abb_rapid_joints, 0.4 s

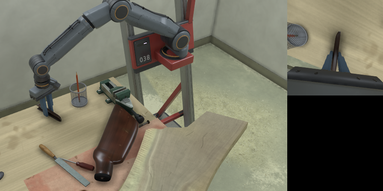R joints 94 50 72 0 58 -111, -5 -724 12, 0 0 -100, 30 -95 0, 21. Torso joints 618. Camera 1248 -1094 1141, -62 47 -63, 58 82 4
MoveAbsJ [94.1,50.4,71.9,0.0,57.9,-111.4], vmax, fine, tool0;
g_MoveTo 21.2;
Set_torso [617.9];

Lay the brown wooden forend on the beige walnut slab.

MoveAbsJ [93.5,48.1,72.7,0.0,59.2,-109.7], vmax, fine, tool0;
g_MoveTo 18.6;
